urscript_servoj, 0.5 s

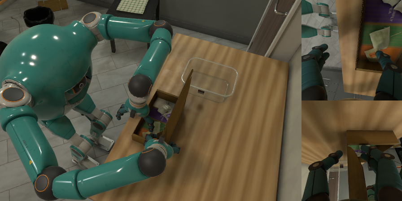R joints 105 53 -46 73 -68 89 35, 595 -72 66, -13 62 -78, -98 -18 2, 44, tips 0 -31 145, 12 29 147, -12 30 146. L joints 129 38 -74 90 -71 94 86, 458 -38 45, -11 -3 -99, 99 6 -12, 117, tips 0 69 145, 12 -65 147, -12 -65 147. Torso joints 334. Base. Camera 717 -402 818, -27 51 -82, 88 47 1
servoj([1.8254, 0.9280, -0.8013, 1.2673, -1.1810, 1.5538, 0.6175]) # right
rq_move(166) # right
set_thumb([0.000, -0.031, 0.145]) # right
set_index([0.012, 0.029, 0.147]) # right
set_middle([-0.012, 0.030, 0.146]) # right
servoj([2.2582, 0.6628, -1.2926, 1.5747, -1.2409, 1.6372, 1.4966]) # left
rq_move(18) # left
set_thumb([0.000, 0.069, 0.145]) # left
set_index([0.012, -0.065, 0.147]) # left
set_middle([-0.012, -0.065, 0.147]) # left
set_torso([0.334])
set_base([0.000, 0.000, 0.0000])

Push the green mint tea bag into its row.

servoj([1.8164, 0.9297, -0.8037, 1.2745, -1.1871, 1.5474, 0.6136]) # right
rq_move(159) # right
set_index([0.012, 0.036, 0.148]) # right
servoj([2.2268, 0.7104, -1.3195, 1.6568, -1.3008, 1.6077, 1.5121]) # left
rq_move(22) # left
set_thumb([0.000, 0.067, 0.145]) # left
set_index([0.012, -0.065, 0.146]) # left
set_base([0.000, 0.000, 0.0001])
